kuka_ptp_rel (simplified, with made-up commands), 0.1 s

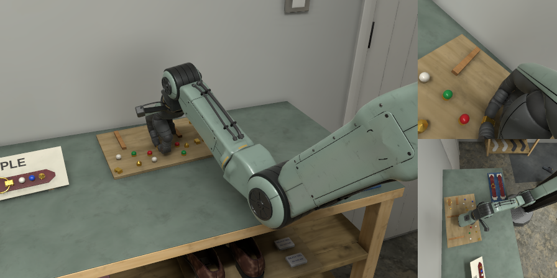R joints 5 35 80 -5 -78 8, 789 -60 860, 0 0 -100, 97 -23 0, 0, tips 22 41 129, 24 69 131, 8 52 84, -13 49 74. Torso joints 577. Base. Camera -10 431 1393, 68 -56 -48, -64 -77 -1

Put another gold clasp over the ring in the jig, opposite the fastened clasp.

PTP_REL {A1 0.09, A2 0.16, A3 0.94, A4 0.08, A5 -1.08, A6 -0.18}
GRIP(0.0)
